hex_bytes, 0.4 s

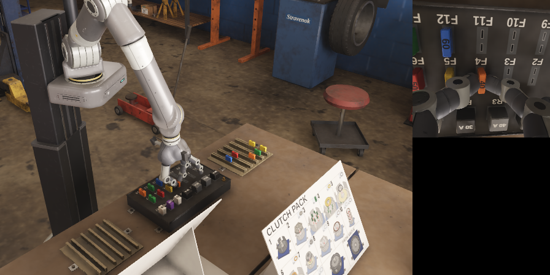R -90 915 1220, 7 99 7, 66 -10 74, 2, tips 0 -13 174, 30 95 176, 0 12 177, -30 95 176. Base. Camera 983, 1 52 86, 100 -2 0

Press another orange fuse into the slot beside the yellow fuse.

80080979B800800800FFF8006D68A38008008008009E7928800800800800800800
